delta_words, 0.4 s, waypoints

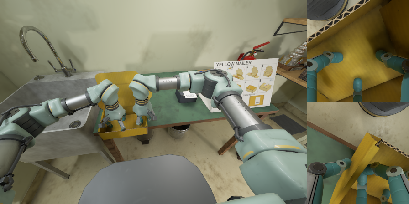R -53 487 361, -1 100 1, -99 -1 -14, 15, tips 0 -21 144, 7 12 139, -4 12 138. L -188 505 349, -1 100 1, -99 -1 -15, 66, tips 0 45 146, 33 -20 144, -34 -20 145. Base. Head -9 43. Camera 521, 0 69 73, 100 0 0

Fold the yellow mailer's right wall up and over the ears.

R right 5 down 18 away 2 tipright 1 close 13t500525485i485484488m516481485 L left 1 down 13 near 1 tipnear 1 open 11t500501501i507496502m494496502 B500500500
